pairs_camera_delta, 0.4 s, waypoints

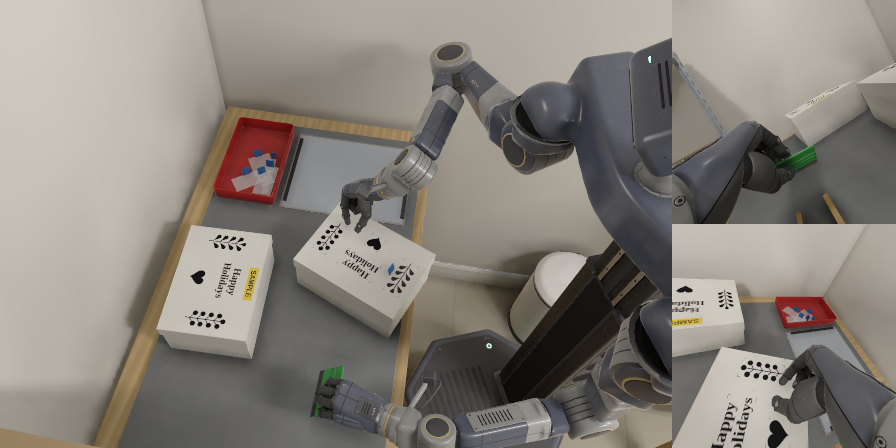R 38 -2 1243, -14 78 61, -65 -53 55, 8, tips 15 30 124, 15 63 126, 6 44 74, -10 40 66, -21 39 59. L -12 334 1113, -53 13 84, 75 54 39, 1, tips 15 -38 124, 22 -53 125, 4 -54 124, -12 -54 120, -27 -53 109. Base. Camera 1209, 1 -55 -84

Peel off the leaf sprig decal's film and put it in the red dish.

R: position x=+60 y=+59 z=-38 rotation rx=+0.5 ry=-2.3 rz=-5.1 grip=+1 thumb thumb_x=+0 thumb_y=+0 thumb_z=+0 index index_x=+0 index_y=+0 index_z=+0 middle middle_x=+0 middle_y=+0 middle_z=+0 ring ring_x=+0 ring_y=+0 ring_z=+0 little little_x=+0 little_y=+0 little_z=+0 | L: position x=+0 y=-1 z=+0 grip=-1 thumb thumb_x=+1 thumb_y=-15 thumb_z=-5 index index_x=-2 index_y=+11 index_z=-5 middle middle_x=+1 middle_y=+3 middle_z=+0 ring ring_x=+0 ring_y=+2 ring_z=-1 little little_x=+0 little_y=+1 little_z=+1 | base forward=+0 left=+0 turn_left=+0.0
